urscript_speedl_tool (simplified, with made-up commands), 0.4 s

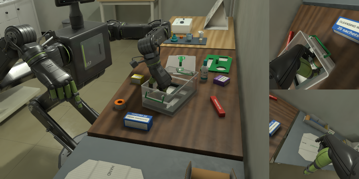R -234 390 645, 0 100 1, 85 0 -53, 72, tips 15 -12 123, 16 105 124, 6 44 74, -10 40 67, -21 39 60. L 58 563 949, -19 94 29, -73 -33 59, 23, tips 15 -20 124, 15 -72 125, 6 -45 63, -10 -43 56, -22 -42 51. Base. Camera 1396, -3 49 87, 100 6 0

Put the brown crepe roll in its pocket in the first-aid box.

right: speedl(in_tool([0.000, 0.000, 0.000, 0.00, 0.00, 0.00]), a=5)
right: rq_move(64)
right: set_thumb([0.000, 0.000, 0.000])
right: set_index([0.000, 0.000, 0.000])
right: set_middle([0.000, 0.000, 0.000])
right: set_ring([0.000, 0.000, 0.000])
right: set_little([0.000, 0.000, 0.000])
left: speedl(in_tool([-0.010, -0.004, 0.012, 0.00, 0.00, 0.00]), a=5)
left: rq_move(235)
left: set_thumb([0.000, 0.000, 0.000])
left: set_index([0.000, 0.000, 0.000])
left: set_middle([0.000, 0.000, 0.000])
left: set_ring([0.000, 0.000, 0.000])
left: set_little([0.000, 0.000, 0.000])
set_base([0.000, 0.000, 0.000])
